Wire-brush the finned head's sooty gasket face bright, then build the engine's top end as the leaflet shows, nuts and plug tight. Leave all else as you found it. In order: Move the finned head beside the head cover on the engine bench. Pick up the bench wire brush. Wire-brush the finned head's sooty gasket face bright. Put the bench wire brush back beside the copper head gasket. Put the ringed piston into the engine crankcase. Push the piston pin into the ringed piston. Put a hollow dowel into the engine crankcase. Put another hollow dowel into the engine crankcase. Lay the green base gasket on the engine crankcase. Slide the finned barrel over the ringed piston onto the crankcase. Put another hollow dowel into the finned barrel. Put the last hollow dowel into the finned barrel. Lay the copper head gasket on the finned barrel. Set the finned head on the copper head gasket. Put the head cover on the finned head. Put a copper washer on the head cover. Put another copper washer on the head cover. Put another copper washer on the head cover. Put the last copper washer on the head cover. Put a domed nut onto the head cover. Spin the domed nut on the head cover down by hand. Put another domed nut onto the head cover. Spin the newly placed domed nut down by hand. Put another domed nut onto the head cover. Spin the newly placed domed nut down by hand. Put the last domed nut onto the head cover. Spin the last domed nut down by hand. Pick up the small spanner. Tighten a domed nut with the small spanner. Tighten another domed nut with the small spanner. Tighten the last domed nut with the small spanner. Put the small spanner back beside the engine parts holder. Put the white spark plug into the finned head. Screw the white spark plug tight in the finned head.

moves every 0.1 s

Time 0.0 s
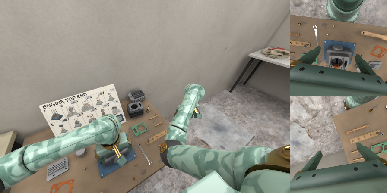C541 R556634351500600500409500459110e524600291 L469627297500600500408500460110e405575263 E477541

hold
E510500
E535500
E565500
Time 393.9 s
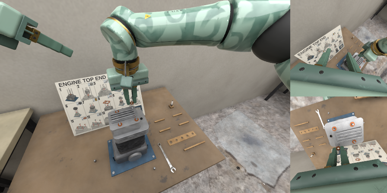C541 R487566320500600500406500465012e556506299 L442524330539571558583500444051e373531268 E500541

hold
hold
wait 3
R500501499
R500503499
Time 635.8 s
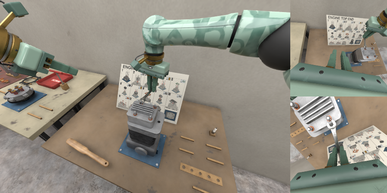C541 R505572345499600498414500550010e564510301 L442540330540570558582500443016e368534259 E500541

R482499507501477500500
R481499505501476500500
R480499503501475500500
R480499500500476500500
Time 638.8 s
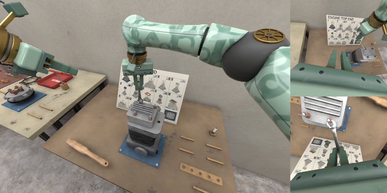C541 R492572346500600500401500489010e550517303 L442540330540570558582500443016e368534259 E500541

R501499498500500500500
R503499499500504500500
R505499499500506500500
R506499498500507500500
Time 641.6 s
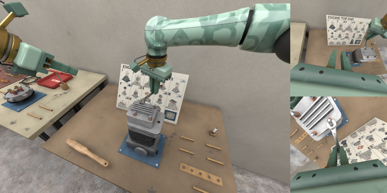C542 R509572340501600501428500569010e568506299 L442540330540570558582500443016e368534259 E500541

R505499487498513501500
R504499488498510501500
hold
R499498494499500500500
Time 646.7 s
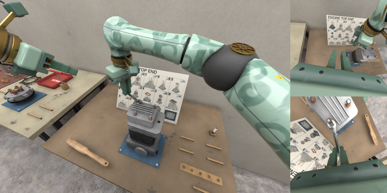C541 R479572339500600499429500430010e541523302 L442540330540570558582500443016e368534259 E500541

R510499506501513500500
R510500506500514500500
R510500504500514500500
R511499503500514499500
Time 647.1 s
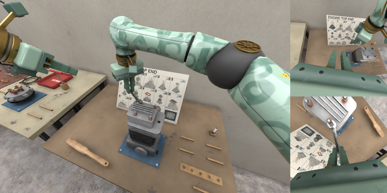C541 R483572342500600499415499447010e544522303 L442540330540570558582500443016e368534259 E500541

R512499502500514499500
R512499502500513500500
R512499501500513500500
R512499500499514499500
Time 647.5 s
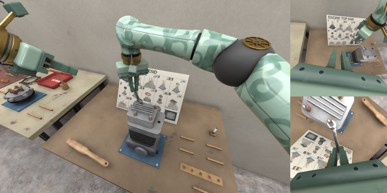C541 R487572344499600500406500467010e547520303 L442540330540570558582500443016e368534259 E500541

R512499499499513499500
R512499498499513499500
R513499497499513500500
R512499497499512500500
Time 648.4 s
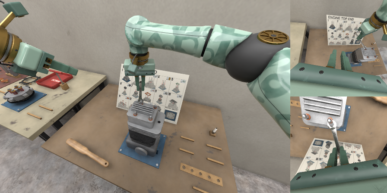C542 R494572345500600500400500496010e553518303 L442540330540570558582500443016e368534259 E500541

R505499496499503500500
R509499496499509500500
R511499496499512499500
R512499495499513499500
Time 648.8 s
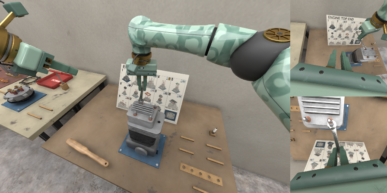C541 R496572346500600500400500506010e555517303 L442540330540570558582500443016e368534259 E500541

R511499494499513499500
R511499493499512500500
R510499492499512500500
R510499491499512500500
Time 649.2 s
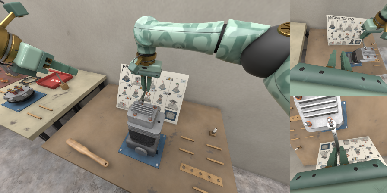C542 R500572345500600500404500526010e559515302 L442540330540570558582500443016e368534259 E500541

R511499492499513499500
R510499492499513499500
R510499493499513500500
R509499492499513500500
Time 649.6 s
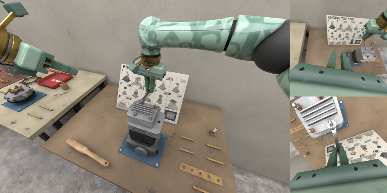C541 R504572342500600499412500548010e564512302 L442540330540570558582500443016e368534259 E500541

R509498492499513500500
R508498492500512500500
R506499493499508500500
hold
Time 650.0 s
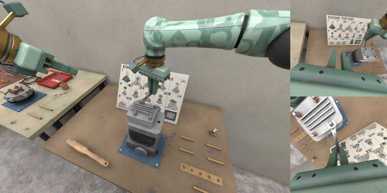C541 R507572340500600499422500563010e567509300 L442540330540570558582500443016e368534259 E500541

hold
hold
R500498497500498499500
R499497497501497499500
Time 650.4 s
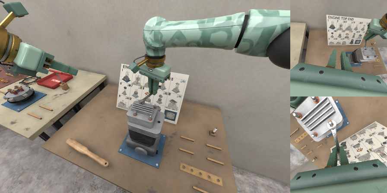C541 R507572340500600499423501563010e567509300 L442540330540570558582500443016e368534259 E500541

R499497496501498499500
R502498496501502500500
R504499496500505500500
R505499495500507500500
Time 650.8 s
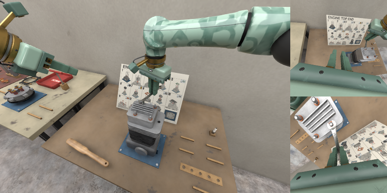C541 R507572339500600500425500566010e568508300 L442540330540570558582500443016e368534259 E500541

R505499495500507500500
R505499495500507500500
R505499495499507500500
R505499494499507500500
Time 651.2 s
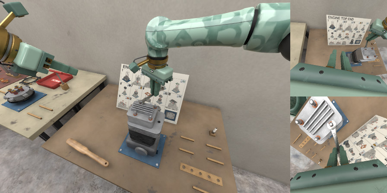C541 R509572338500600500433500574010e569506299 L442540330540570558582500443016e368534259 E500541

R505499494500507500500
R505499494500507499500
R505499494499507499500
R505499494499507500500
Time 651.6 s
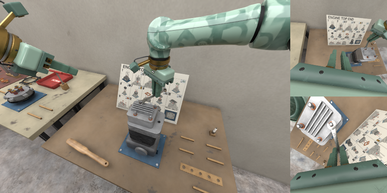C541 R510572336500600500443501582010e571505298 L442540330540570558582500443016e368534259 E500541

R505499494499507500500
R505499493500507500500
R505499493500507499500
R505499493499507499500
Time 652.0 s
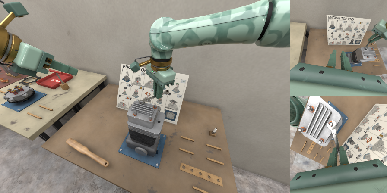C541 R512572334500600500453500588010e572503297 L442540330540570558582500443016e368534259 E500541

R504499493499507500500
R504499493499507500500
R504499493500507499500
R504499493500507499500
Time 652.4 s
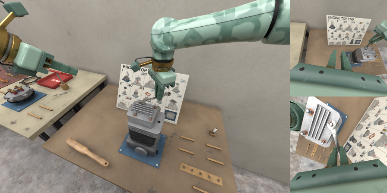C541 R512572332500600500463500593010e573501295 L442540330540570558582500443016e368534259 E500541

R504499492499507500500
R504499492499507500500
R504499492499507500500
R504499492499507499500
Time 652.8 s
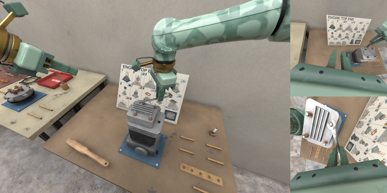C541 R513572330500600499473501596010e574499294 L442540330540570558582500443016e368534259 E500541

R504499492499507499500
R504499491499507499500
R503499492499506499500
hold
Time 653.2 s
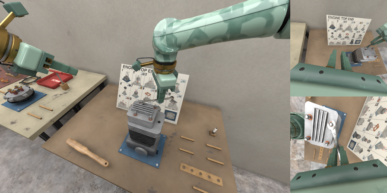C541 R514572328500600499483501599010e574497293 L442540330540570558582500443016e368534259 E500541

hold
hold
R502500500500494500500
R502500503500490500500
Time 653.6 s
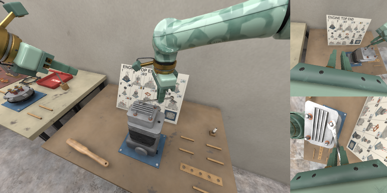C541 R514572329500600499479501598010e574497293 L442540330540570558582500443016e368534259 E500541

R503500503500492500500
R505500502
R507500502
R508500504500496500500
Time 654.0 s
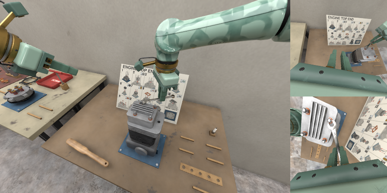C541 R516572331500600500475500597010e575499294 L442540330540570558582500443016e368534259 E500541

R504499512500484500500
R498499521500473500500
R491500524500469500500
R486500522501469500500
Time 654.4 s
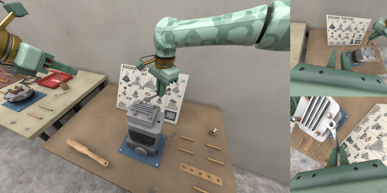C541 R514572339500600499441501581010e574505297 L442540330540570558582500443016e368534259 E500541

R482499518501469500500
R480499515501469500500
R478499513501468500500
R477499511501469500500
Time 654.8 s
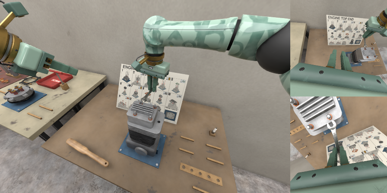C541 R505572346499600500411500546010e565512302 L442540330540570558582500443016e368534259 E500541

R476499508501469500500
R475499506501469500500
R474499503501469500500
R474499500500469500500
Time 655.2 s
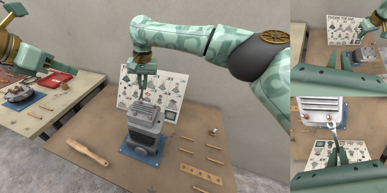C541 R494572348499600500400499503010e554518303 L442540330540570558582500443016e368534259 E500541

R475499496500469500500
R475500493501468500500
R476499490501468500500
R477499488500469500500
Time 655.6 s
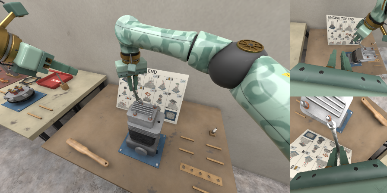C541 R484572345498600499409498458010e545522303 L442540330540570558582500443016e368534259 E500541

R481499486500471500500
R485499485501474500500
R491499488500482500500
R496499492500490500500
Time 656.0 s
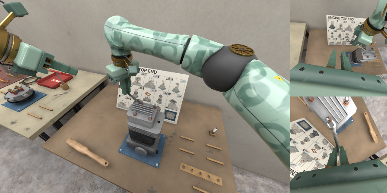C541 R479572340498600499428498431010e541523303 L442540330540570558582500443016e368534259 E500541

R498500497500496500500
R500500499
hold
R501499499500500500500
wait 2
R500499500
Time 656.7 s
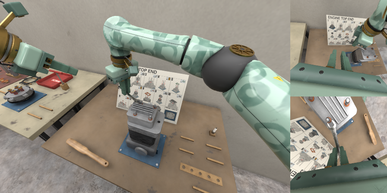C541 R478572339498600499429498429010e541524303 L442540330540570558582500443016e368534259 E500541

R501499502500502499500
R503500503501504498500
R504500501
R504499499
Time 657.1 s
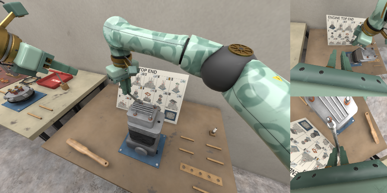C541 R479572340500600500427500432010e541523302 L442540330540570558582500443016e368534259 E500541

R504499497
R505499497
R501499499500500500500
hold
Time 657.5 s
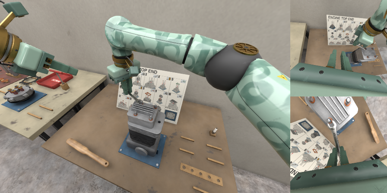C541 R480572340499600501426500433010e543523303 L442540330540570558582500443016e368534259 E500541

hold
hold
hold
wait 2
R500500500499498499500
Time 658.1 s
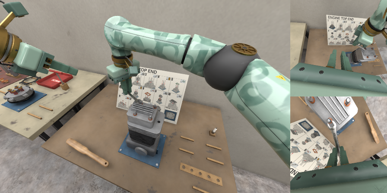C541 R480572340500600501426500432010e542523303 L442540330540570558582500443016e368534259 E500541

R499500499
R500500499499498499500
R501499498500499500500
R503499498
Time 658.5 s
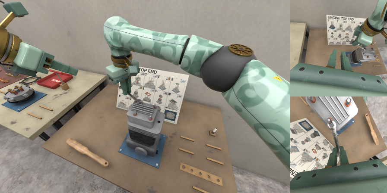C541 R480572340501600499428500431010e541523302 L442540330540570558582500443016e368534259 E500541

R505499497
R506500497
R500499499
hold
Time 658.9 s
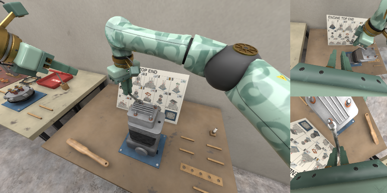C541 R480572339500600500428500431010e542523303 L442540330540570558582500443016e368534259 E500541

hold
R501500500
hold
hold
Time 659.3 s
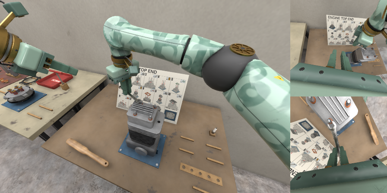C541 R480572339500600499428500431010e541523302 L442540330540570558582500443016e368534259 E500541

hold
R499500500
R499500500501501500500
R501499499
R503499498
